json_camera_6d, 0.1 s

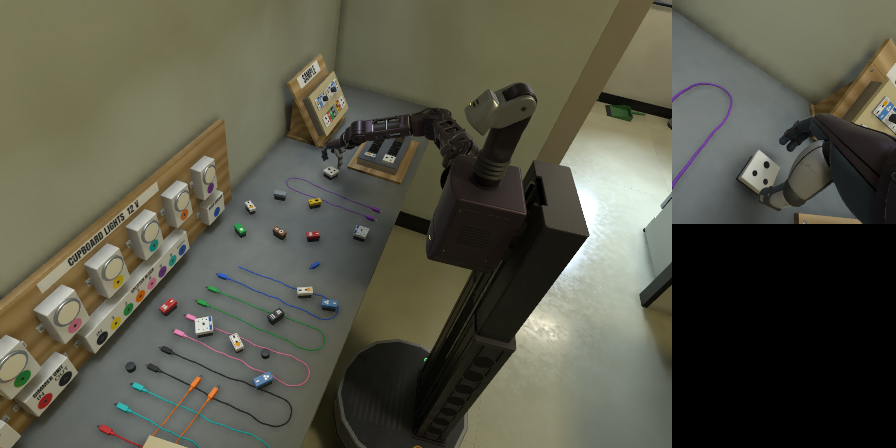R -14 -236 1610, -9 71 70, -73 -52 43, 56, tips 12 5 104, 20 74 105, 5 73 105, -8 34 56, -18 32 50. Base. Camera 1026, 10 -71 -70
{"arm": {"position": [-0.014, -0.236, 1.610], "rotation": [-0.673, 0.473, -0.569, -0.734, -0.524, 0.432], "gripper": 0.056, "thumb": [0.012, 0.005, 0.104], "index": [0.020, 0.074, 0.105], "middle": [0.005, 0.073, 0.105], "ring": [-0.008, 0.034, 0.056], "little": [-0.018, 0.032, 0.050]}, "base": [0.000, 0.000, 0.000]}

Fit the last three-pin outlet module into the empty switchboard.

{"arm": {"position": [-0.016, -0.232, 1.613], "rotation": [-0.673, 0.473, -0.569, -0.734, -0.524, 0.432], "gripper": 0.056, "thumb": [0.013, 0.005, 0.104], "index": [0.020, 0.074, 0.105], "middle": [0.005, 0.073, 0.105], "ring": [-0.008, 0.034, 0.056], "little": [-0.018, 0.033, 0.050]}, "base": [0.000, 0.000, 0.000]}
